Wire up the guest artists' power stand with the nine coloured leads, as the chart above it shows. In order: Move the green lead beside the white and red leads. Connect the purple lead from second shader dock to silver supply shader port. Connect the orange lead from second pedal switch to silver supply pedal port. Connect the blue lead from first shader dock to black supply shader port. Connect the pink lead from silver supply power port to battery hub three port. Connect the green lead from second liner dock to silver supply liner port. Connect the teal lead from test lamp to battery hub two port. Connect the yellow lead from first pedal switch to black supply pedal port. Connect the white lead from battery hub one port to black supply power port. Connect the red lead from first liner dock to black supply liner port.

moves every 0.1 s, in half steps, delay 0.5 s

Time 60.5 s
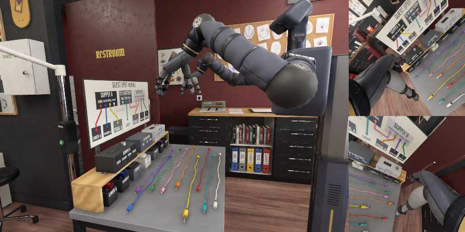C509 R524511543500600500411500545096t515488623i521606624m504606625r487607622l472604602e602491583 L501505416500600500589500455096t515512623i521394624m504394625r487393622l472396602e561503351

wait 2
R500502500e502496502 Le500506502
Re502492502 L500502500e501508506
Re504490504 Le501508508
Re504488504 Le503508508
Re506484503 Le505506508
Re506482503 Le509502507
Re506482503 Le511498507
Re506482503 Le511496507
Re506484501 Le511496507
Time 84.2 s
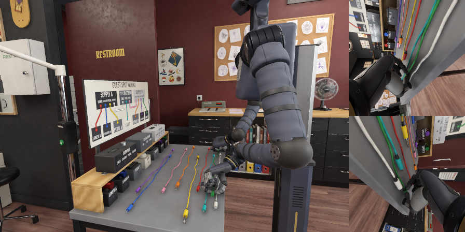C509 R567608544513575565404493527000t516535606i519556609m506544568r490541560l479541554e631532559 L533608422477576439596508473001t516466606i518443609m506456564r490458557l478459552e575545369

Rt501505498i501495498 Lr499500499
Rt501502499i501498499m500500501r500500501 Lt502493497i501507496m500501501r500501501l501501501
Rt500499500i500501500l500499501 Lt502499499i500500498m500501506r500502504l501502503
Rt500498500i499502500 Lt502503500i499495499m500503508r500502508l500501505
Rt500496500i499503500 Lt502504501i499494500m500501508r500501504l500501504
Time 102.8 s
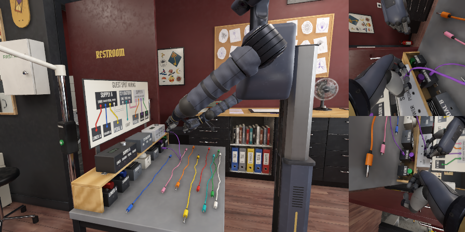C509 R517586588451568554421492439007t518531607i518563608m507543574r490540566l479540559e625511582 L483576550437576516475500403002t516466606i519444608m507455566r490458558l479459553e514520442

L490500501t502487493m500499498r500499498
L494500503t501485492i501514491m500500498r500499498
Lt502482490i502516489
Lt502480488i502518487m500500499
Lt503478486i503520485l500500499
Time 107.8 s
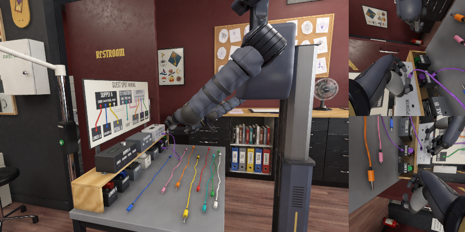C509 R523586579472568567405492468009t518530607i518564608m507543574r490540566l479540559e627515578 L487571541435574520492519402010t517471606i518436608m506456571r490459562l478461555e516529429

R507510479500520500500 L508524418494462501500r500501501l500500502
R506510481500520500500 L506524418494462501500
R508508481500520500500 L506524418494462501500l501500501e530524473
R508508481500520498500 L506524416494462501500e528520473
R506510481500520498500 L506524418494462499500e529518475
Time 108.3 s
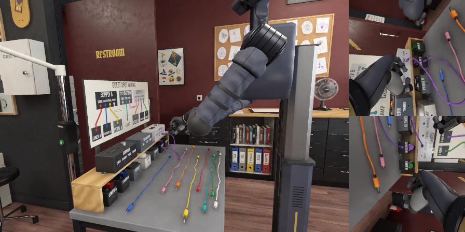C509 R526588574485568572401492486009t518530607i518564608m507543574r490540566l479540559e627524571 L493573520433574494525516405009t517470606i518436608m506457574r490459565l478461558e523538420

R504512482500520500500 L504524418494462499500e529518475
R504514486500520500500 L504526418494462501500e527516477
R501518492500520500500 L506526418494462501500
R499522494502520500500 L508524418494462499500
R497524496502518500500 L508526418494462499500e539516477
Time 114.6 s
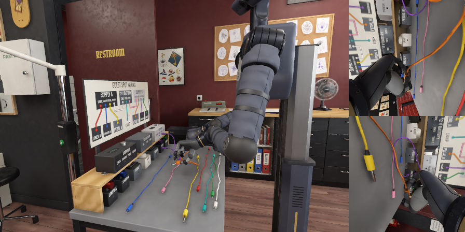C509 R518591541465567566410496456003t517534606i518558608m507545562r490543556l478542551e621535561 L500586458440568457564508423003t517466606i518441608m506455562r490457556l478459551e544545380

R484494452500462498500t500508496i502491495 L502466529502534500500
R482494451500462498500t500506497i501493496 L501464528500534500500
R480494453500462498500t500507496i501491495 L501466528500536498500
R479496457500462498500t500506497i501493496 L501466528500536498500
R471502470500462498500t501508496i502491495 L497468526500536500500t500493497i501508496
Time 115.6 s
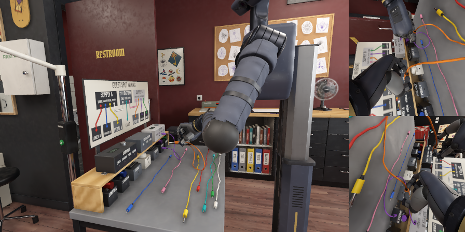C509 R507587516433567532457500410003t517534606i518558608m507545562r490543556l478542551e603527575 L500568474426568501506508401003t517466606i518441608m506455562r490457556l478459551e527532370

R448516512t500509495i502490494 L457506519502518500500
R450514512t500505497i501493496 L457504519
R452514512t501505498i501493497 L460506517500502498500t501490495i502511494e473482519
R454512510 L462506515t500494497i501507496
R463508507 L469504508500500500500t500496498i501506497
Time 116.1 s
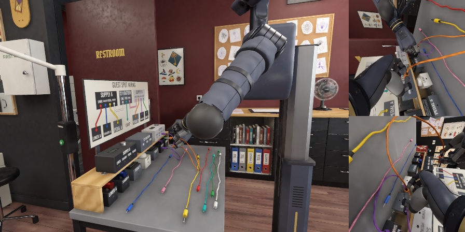C509 R492592518429568519474500403003t517534606i518558608m507545562r490543556l478542551e587522579 L490567481430568523476508403003t517466606i518441608m506455562r490457556l478459551e516521369

R477506505 L483504504
R490502503 L494502501
hold
Ri501494497
hold
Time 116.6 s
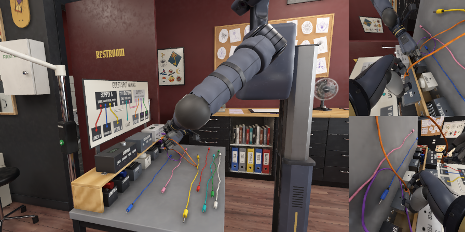C509 R481595521429568519474500403003t517533607i518558609m507545562r490543556l478542551e576521576 L481569485431568525474509404003t517466606i518441608m506455562r490457556l478459551e510517373

hold
R500510500500500498500
R498520500500498498500
R496530500498496498500
R496536500499496496500t501506497i501493496m500500501r500500501l500500501
R494530499t501510495i502490494
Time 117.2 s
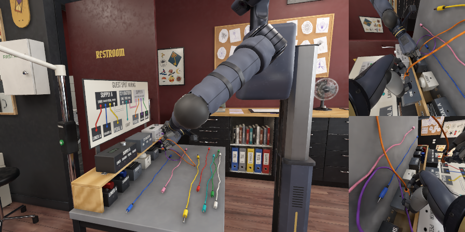C509 R480595521429568519474500403003t517533607i518558609m507545562r490543556l478542551e575521576 L480569485431568525474509404003t517466606i518441608m506455562r490457556l478459551e510517373

R492518503t502512494i503488493
R490510503
R485502504t502512494r499500499l500500499
R485498504i496489493m500500499
R488498502
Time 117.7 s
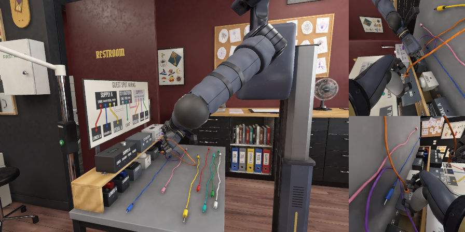C509 R479602521431570517476500403003t517533607i518558608m507545563r490543556l478542551e571523573 L480569485431568525474509404003t517466606i518441608m506455562r490457556l478459551e510517373

R487498504500500500500t503514493i498486491 L500500500
Rt503516491i503482488
Rt502519490i504480487
Rt502521488i505478485
Rt503523486i505476482
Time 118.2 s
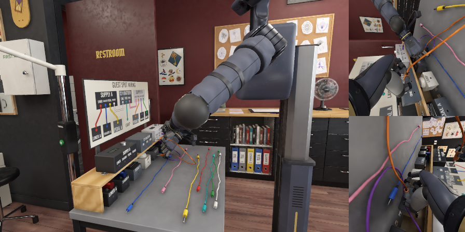C509 R477604522431570517476500403002t516535605i521558609m507545563r490543556l478542551e568523572 L481569485431568525474509404003t517466606i518441608m506455562r490457556l478459551e510517373

Rt503524485i505475481
R491500507
R493500505
R498500504
R502500502
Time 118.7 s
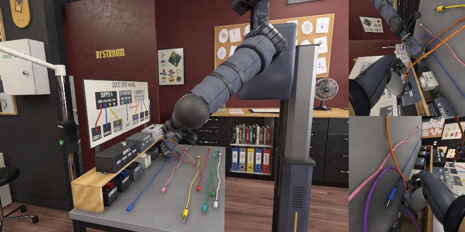C509 R477604521431570516477500403003t518535605i519559609m507545562r489543556l478542551e568522572 L481569485431568525474509404003t517466606i518441608m506455562r490457556l478459551e510517373

R506500499
R509500495
Rt503520488i505477484
R504498499t502516491i504481487m500500498r500501498l500501499
Rt501512494i503485490
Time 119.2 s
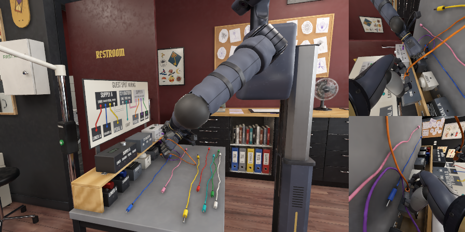C509 R477604521431570517476500403002t518535605i518559610m507545562r489543556l478542551e569523572 L481569485431568525474509404003t517466606i518441608m506455562r490457556l478459551e510517373

Ri503485491m500500499r500501499
Rm500500501r500500501
hold
hold
Rm500500501l501499501
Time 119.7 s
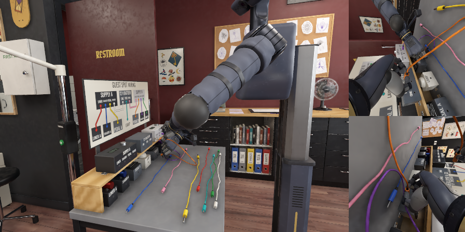C509 R478604521431570517476500403002t518535606i518559610m507545561r490544554l477543550e570523572 L481569485431568525474509404003t517466606i518441608m506455562r490457556l478459551e510517373

R500500500500500502500
R500502500501500506500
R502502502502502512500
R503502504504504519500
R503502504506504517500
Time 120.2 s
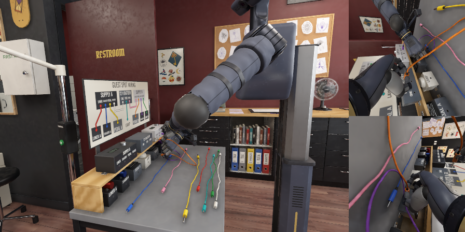C509 R478604521431570517476500403002t517535605i521558610m507545562r490544555l477543550e570523572 L481569485431568525474509404003t517466606i518441608m506455562r490457556l478459551e510517373

R499502506505502511500t502513494i500485490
R489500507501502506500t502511495i500486491
R483500504
R484498502
R485496504t502512495i497486491
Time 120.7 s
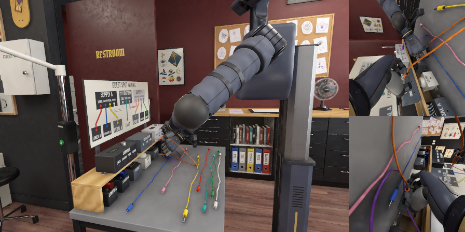C509 R478604522424562520474500403002t517535605i521558610m507545563r490544556l478542551e579531568 L481569485431568525474509404003t517466606i518441608m506455562r490457556l478459551e510517373

Rt502514493i497484489
R485498504t503517491i499482487
R485498506502500502500t505519490i502479485
Rt505521488i503477483
Rt506523486i505475480
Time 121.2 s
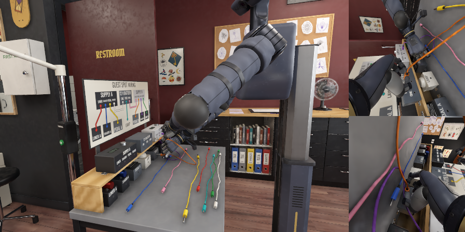C509 R477604522423560521473500404000t517536605i524557609m507545563r490544556l478542551e579532567 L481569485431568525474509404003t517466606i518441608m506455562r490457556l478459551e510517373

R487496508
R489498505
R496498503
R502498500
R506500499
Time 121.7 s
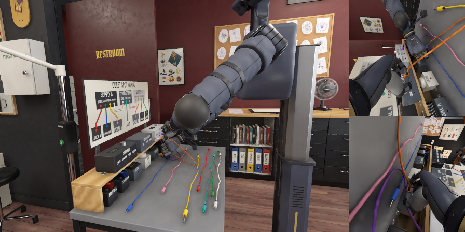C509 R477604522422559521474500403001t514536604i519558609m507545563r490544556l478542551e579533566 L481569485431568525474509404003t517466606i518441608m506455562r490457556l478459551e510517373

R509500495
R509500495t507519490i504480485
R506500499t506515493i503483489m500500498r500501499l500501499
Rt506511496i502487492
Rm500500499r500500499
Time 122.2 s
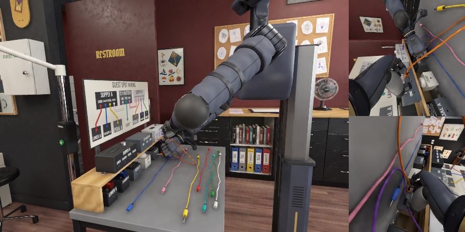C509 R477604522422559521474500403000t513537604i519557609m507545563r490544556l478542551e580533566 L480569485431568525474509404003t517466606i518441608m506455562r490457556l478459551e510517373

Rm500500501r500499500l501499501
hold
hold
R500500500500504498500
R500502502498510498500
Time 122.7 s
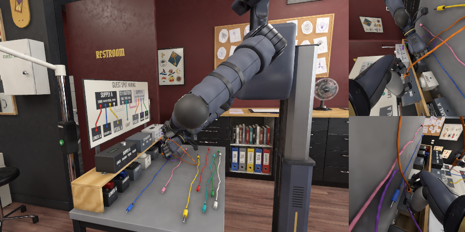C509 R478604521422559521474500404000t515536605i520557609m507545561r490544555l478543550e582534566 L481569485431568525474509404003t517466606i518441608m506455562r490457556l478459551e510517373

R500504504498514498500
R499504506500516498500
R496502503500514500500
R494502503500508500500
R487500504
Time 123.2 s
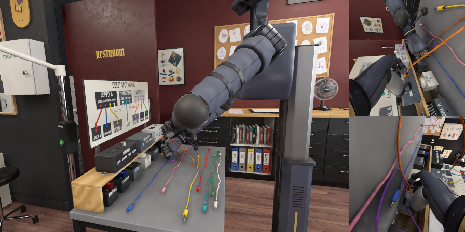C509 R478604522423560523472500404000t515536605i521557609m507545562r490543555l478542550e582534565 L481569485431568525474509404003t517466606i518441608m506455562r490457556l478459551e510517373

R483498504
R487500504
R491500505
R496500501
R498500502
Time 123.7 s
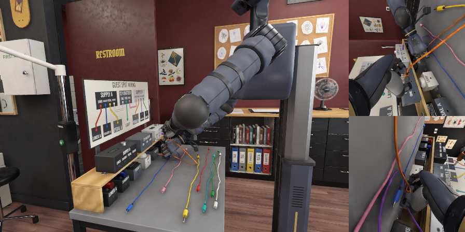C509 R477605523427561531462500408000t516536605i521557609m507545562r490543555l478542550e584538562 L481569485431568525474509404003t517466606i518441608m506455562r490457556l478459551e510517373

hold
hold
hold
hold
hold
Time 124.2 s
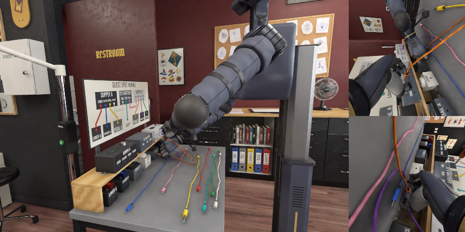C509 R475605524426561530462500408000t515536605i521557609m507545562r490543555l478542550e582537562 L481569485431568525474509404003t517466606i518441608m506455562r490457556l478459551e510517373

Rm500500501
R500500500t503510495i500488492r500500501l500500501
Rt503505498i500494495m500499505r500498503l501499503
R500500498t502497501i496503498m500499506r500497506l501498507
Rt502494502i495507499m500498508r500498508l500498505
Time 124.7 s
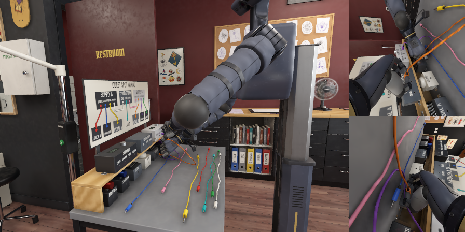C509 R475605524426560530462500408000t515536605i521557609m507545562r490543555l478542550e582537562 L481569485431568525474509404003t517466606i518441608m506455562r490457556l478459551e510517373

Rt501494501i497507499m500499508r500499506
Rt501496501i498505500r500500504l500500502
R500498498498496498500t500499500i499501500
R502496496497492494500t500501500
R502496498497488492500i500499500l501500501
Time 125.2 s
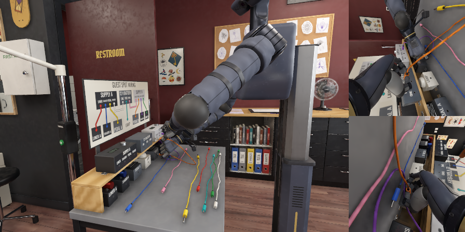C509 R475605524426561531462500408003t517534606i520559608m507544568r490540561l479540556e582537562 L481569485431568525474509404003t517466606i518441608m506455562r490457556l478459551e510517373

R504496499497486490500
R504496500497488490500l500500501
R502496500497490492500
R502498500
R502500502498496498500
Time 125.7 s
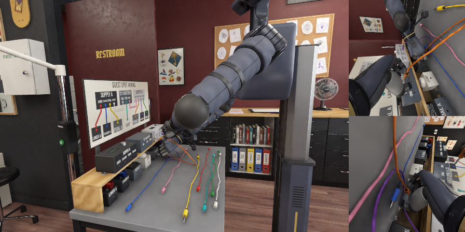C509 R475605523427563527465500406009t518530606i518564608m507543574r490540566l478540558e578533566 L481569485431568525474509404003t517466606i518441608m506455562r490457556l478459551e510517373

R502500500
R500498500500500500500
R500500498
hold
hold
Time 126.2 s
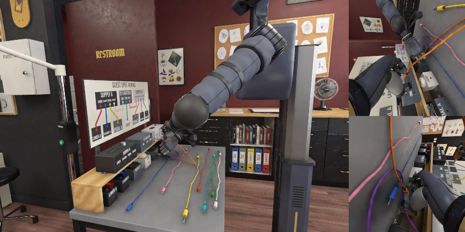C509 R476604523429568520473500404008t518531606i518564608m507543574r490540566l478540559e571525571 L480569485431568525474509404003t517466606i518441608m506455562r490457556l478459551e510517373

hold
R500502500
R502504500
hold
hold
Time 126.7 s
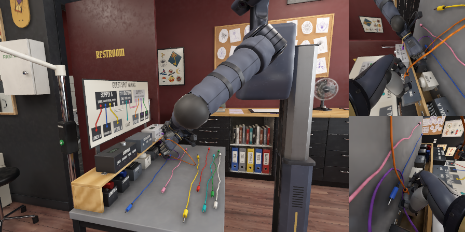C509 R476604523429568519474500403008t518531606i518564608m507543574r490540566l478540559e571525571 L481569485431568525474509404003t517466606i518441608m506455562r490457556l478459551e510517373

Rt500504500i500496500
Ri501495500
Rt500504500i501495500
Ri500496500
Rt500501498i500497498m499500499
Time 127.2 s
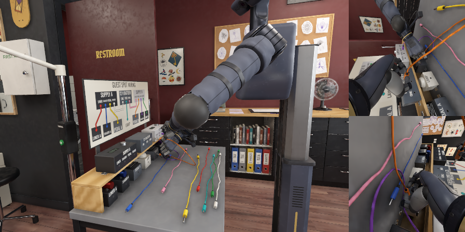C509 R476605523429568519474500403008t518531606i518564608m507543574r490540566l478540559e571526571 L481569485431568525474509404003t517466606i518441608m506455562r490457556l478459551e510517373

Rt501508495i502490495m500500497r500500498l501500498
Rt502515492i503485491r500500497
Rt502515492m500500497r500500497l501500497
Rm500500497r500500497
Rt501514493i502486492m500500497r500500497l500500498
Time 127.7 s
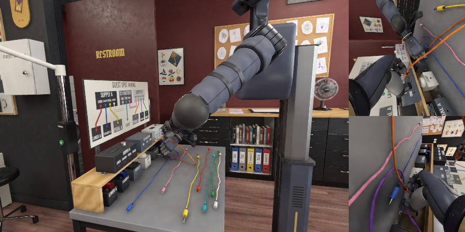C509 R476605523429568519474500403002t517534606i518559608m506543574r490540566l478540559e571526571 L481569485431568525474509404003t517466606i518441608m506455562r490457556l478459551e510517373

Rt501512494i501487493m500500497r500500497l500500498
Ri502488493m500500497r500500497l500501498
Rt501511495i502489494m500500497r500501497l500501498
Rt501510495m500500497l500501498
Rt501509496i501490495m500500497r500501498l500501498
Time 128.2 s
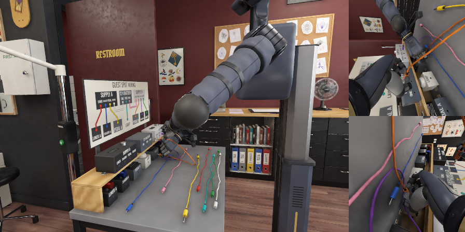C509 R476605523429568519474500403002t517534606i518558608m507543569r490540561l479540555e571526571 L481569485431568525474509404003t517466606i518441608m506455562r490457556l478459551e510517373

Ri500491495m500501498l500501498
Rt500508496r499501499
Rt501508496i501492495m500501499
Rr500501499
Rt501510495i502490495r500501500
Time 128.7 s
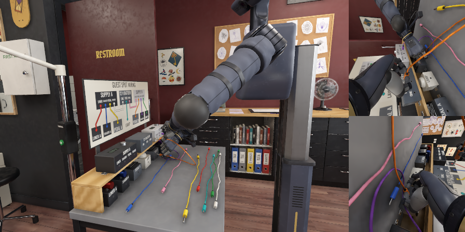C509 R476605523429568519474500403002t518534607i520558609m507543564r490541558l478541552e572526571 L481569485431568525474509404003t517466606i518441608m506455562r490457556l478459551e510517373

Rt502516491i503485490m500500501l501500501
R498500502t503521487i504480486
R491498505t503522486i505479485
R483496508t503524485i505478484r500501499l500500499
R475492509t504525482i506477482m500500499
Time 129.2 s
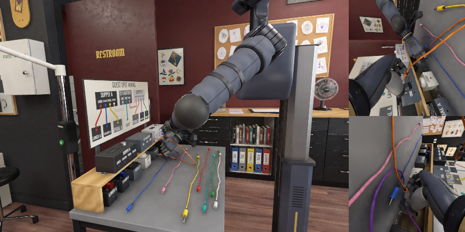C509 R476605523429568519474500403002t517534607i519558609m506545563r490542556l478542551e571526571 L481569485431568525474509404003t517466606i518441608m506455562r490457556l478459551e510517373

R470492512502502500500
R472496511512502498500i505477484
R477498509525500493500t501526483
R479500507531500492500
R481502510527502493500
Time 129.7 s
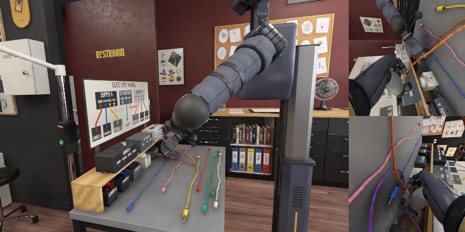C509 R475604523429568519474500403002t520534607i519557607m506545563r490543556l478542551e570525571 L481568485431568525474509404003t517466606i518441608m506455562r490457556l478459551e510517373

R482502512506502501500
R482502514483500506500
R491508507467498508500t502523483i503486492
R498508504469500508500t502523484i503485492
R498510502494500501500t499497501i499502505m500499512r500497510l501497509
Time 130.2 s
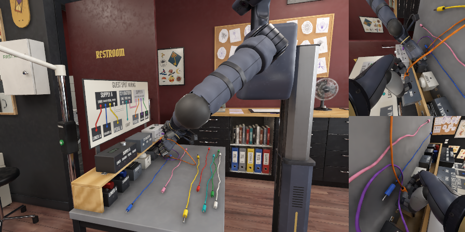C509 R474603523433567531474519405002t520534608i519556605m506545563r490543556l478542551e562520571 L481569485431568525474509404003t517466606i518441608m506455562r490457556l478459551e510517373

R496510500519500494500t499502499i499502503m500499511r500497509l501497508
R494512499533500490500t499504498i499500502m500500507r500499506l500499505
R494512499531500492500i500500502m500501500r500501500l500501500
R498510502506500497500t500507497m500500498r500500498l500501499
R499510506481502504500i500499502m500500498r500500498l500500499
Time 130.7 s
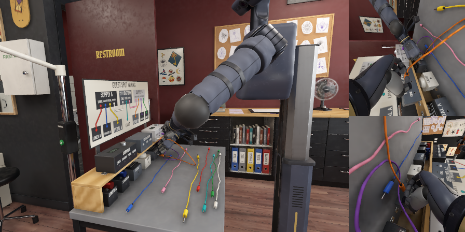C509 R472602524430568520474502403000t519538606i520549604m507544566r490542559l479540553e566522571 L481569485431568525474509404003t517466606i518441608m506455562r490457556l478459551e510517373

R499510508469502508500l500500499
R499510508471500508500m500500499
R497512506494500501500t501507497r500500499
R494512503519500494500t500504498i499500502
R492512501533500490500
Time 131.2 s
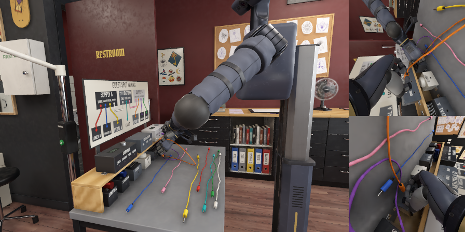C509 R471602524432568527474513404000t518537606i520549604m507544571r490541563l479540557e563520571 L481569485431568525474509404003t517466606i518441608m506455562r490457556l478459551e510517373

R494512503533500490500r500500501
R495512505521500495500t500505498i500500502
R497512508508502497500t500506497
Ri500499502
Rt501507497i500498501r500500499
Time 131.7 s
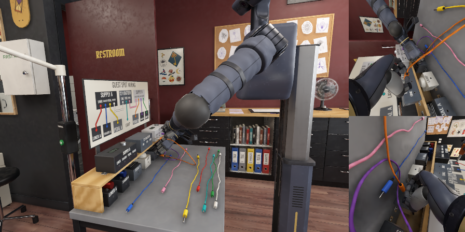C509 R471602524432567528474513404000t518537606i520549604m507544570r490541562l478540557e562519571 L481569485431568525474509404003t517466606i518441608m506455562r490457556l478459551e510517373

hold
R500508504t500503498i499502502m500500501r500500501
R500506502t499497499i498509503m500500502r500500502l500500502
R498502500t500493500i498513503m500499503
R498500498t500493501i498514504m499500502r500500502
Rt500495501i498511504m499500502r500500502l501500501
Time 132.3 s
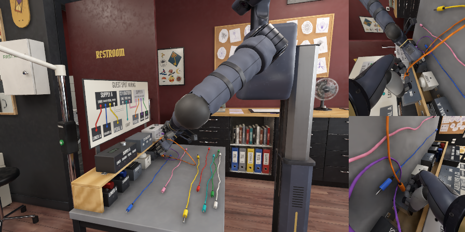C509 R471602524433566534474523406000t518538606i520549604m507544570r490541562l478540557e558517570 L481569485431568525474509404003t517466606i518441608m506455562r490457556l478459551e510517373

Ri500503501
R502500496i500499500
R504502499498500502500
R508504499492500503500
R512506499488500502500
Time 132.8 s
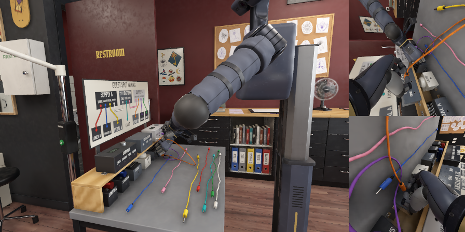C509 R470602524434567534474523406008t518531607i518564608m506543573r490540565l478540559e558517570 L480569485431568525474509404003t517466606i518441608m506455562r490457556l478459551e510517373

R514508500483500504500
R516510500481500506500
R516510498481500506500
R514508498483500506500
R510506501487500504500
